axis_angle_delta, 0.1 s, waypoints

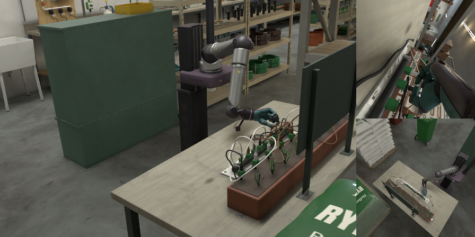R 617 -180 81, 96 -2 -29, 3 100 4, 0, tips 18 37 104, 19 58 105, 7 43 71, -10 40 63, -21 39 57. Base. Camera 1424 -1750 845, -64 67 -38, 74 67 -6

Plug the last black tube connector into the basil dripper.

position: -3.6 0.1 5.0; rotation: -0.84 -0.07 -0.54 0.3; gripper: 0.8; thumb: -0.1 -0.7 0.3; index: -0.2 0.6 0.3; middle: 0.0 0.0 0.3; ring: 0.0 0.0 0.2; little: 0.0 0.0 0.2
base: 0.0 0.0 0.0
